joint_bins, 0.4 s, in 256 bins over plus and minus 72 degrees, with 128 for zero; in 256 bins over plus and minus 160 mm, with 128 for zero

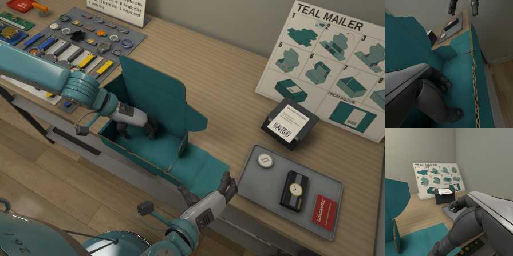R joints -4 47 -43 137 -38 -72 128, 393 -215 88, 65 37 -66, 63 -74 21, 96, tips 15 -12 123, 21 106 124, 4 106 125. L joints 80 30 -108 97 58 -31 26, 453 33 17, -3 -2 -100, -54 84 0, 51, tips 15 -14 124, 21 -82 125, 4 -79 125. Torso joints 360. Base. Camera 208 -257 652, 47 21 -86, 47 -88 4

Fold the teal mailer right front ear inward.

137 111 126 111 126 130 125 255 128 128 128 128 128 128 128 128 128 128 128 128 128 128 128 128 143 128 128 128 128 128 128 128 128 128 128 128 128 128
